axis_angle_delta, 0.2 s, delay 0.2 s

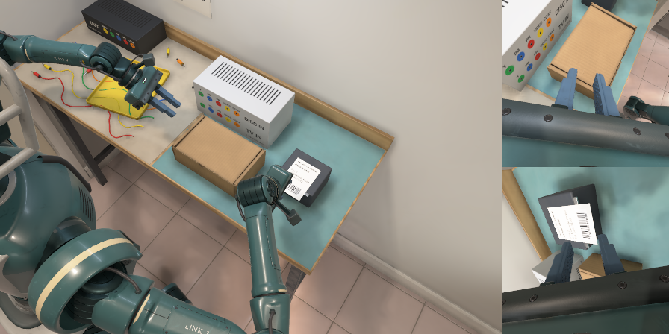R 504 -279 136, 59 7 -80, -79 -10 -60, 36. L 473 91 176, 34 -67 -66, -90 -43 -2, 24. Base. Camera 95 -535 1002, 39 35 -85, 68 -74 1

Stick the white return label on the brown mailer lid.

right position: 1.1 0.0 -2.2
left position: 0.0 0.0 0.0
base: 0.0 0.0 0.0
